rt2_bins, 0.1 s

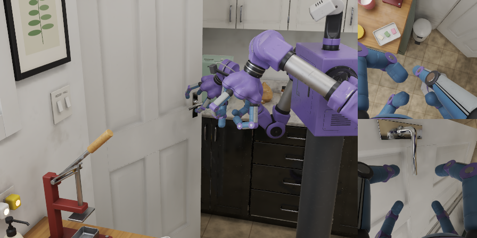R 510 -411 1078, 49 -49 -72, 13 86 -50, 99, tips 0 -59 179, 59 0 179, 0 59 179, -59 0 179. L 485 405 1263, 43 -10 -90, 60 -71 37, 15, tips 0 0 179, 34 0 132, 0 -34 132, -34 0 132. Camera 639 1608 1716, -1 -94 -34, -100 2 -1

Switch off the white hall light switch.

0 128 128 128 128 128 128 125 128 128 128 128 128 128 128 128 128 128 128 128 137 127 129 116 127 125 236 128 128 128 128 128 128 128 128 128 128 128 128
